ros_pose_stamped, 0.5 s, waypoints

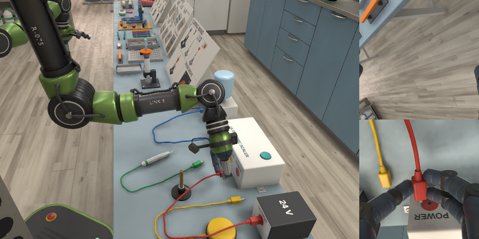R 254 -619 70, 10 -13 -99, 80 60 0, 10, tips 0 -13 144, 12 13 146, -12 14 146. L 649 245 150, 56 3 -83, -83 5 -56, 126, tips 0 75 145, 12 -74 147, -12 -74 147. Base. Camera -316 -743 664, 74 34 -58, 43 -90 1
right_pose: {position: {x: 0.2536, y: -0.6186, z: 0.0699}, orientation: {x: 0.443, y: 0.893, z: -0.036, w: 0.072}}
right_gripper: {position: 0.0095}
right_thumb: {thumb_x: 0.0000, thumb_y: -0.0132, thumb_z: 0.1443}
right_index: {index_x: 0.0115, index_y: 0.0132, index_z: 0.1464}
right_middle: {middle_x: -0.0115, middle_y: 0.0137, middle_z: 0.1460}
left_pose: {position: {x: 0.6485, y: 0.2450, z: 0.1499}, orientation: {x: -0.663, y: 0.689, z: -0.192, w: 0.220}}
left_gripper: {position: 0.1261}
left_thumb: {thumb_x: 0.0000, thumb_y: 0.0752, thumb_z: 0.1454}
left_index: {index_x: 0.0115, index_y: -0.0741, index_z: 0.1465}
left_middle: {middle_x: -0.0115, middle_y: -0.0741, middle_z: 0.1465}
base: {forward: 0.0000, left: 0.0000, turn_left: 0.000}

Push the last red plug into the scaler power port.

right_pose: {position: {x: 0.2690, y: -0.6221, z: 0.0521}, orientation: {x: 0.444, y: 0.892, z: -0.041, w: 0.074}}
right_gripper: {position: 0.0000}
right_thumb: {thumb_x: 0.0000, thumb_y: 0.0119, thumb_z: 0.1312}
right_index: {index_x: 0.0115, index_y: -0.0107, index_z: 0.1345}
right_middle: {middle_x: -0.0115, middle_y: -0.0087, middle_z: 0.1356}
left_pose: {position: {x: 0.6485, y: 0.2449, z: 0.1499}, orientation: {x: -0.663, y: 0.689, z: -0.192, w: 0.220}}
